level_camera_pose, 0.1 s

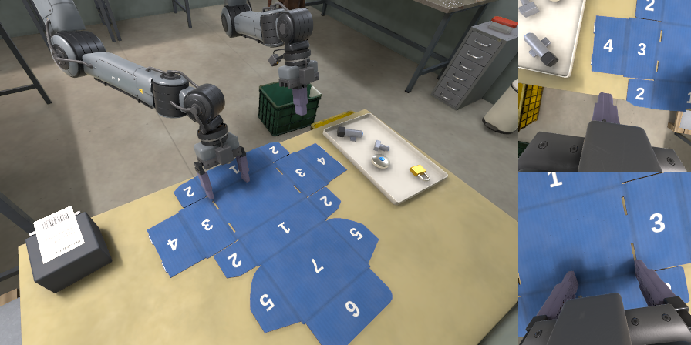R -57 536 414, 22 92 -33, -83 0 -55, 91. L 137 454 620, 19 93 -32, -86 0 -51, 0. Base. Camera 555, 3 76 65, 100 -4 0
R486634353522592467417500445091 L534614405519593468414500449000 B500500500

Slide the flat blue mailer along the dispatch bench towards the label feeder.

R479637361518593469414500449091 L534614406519593468414500449000
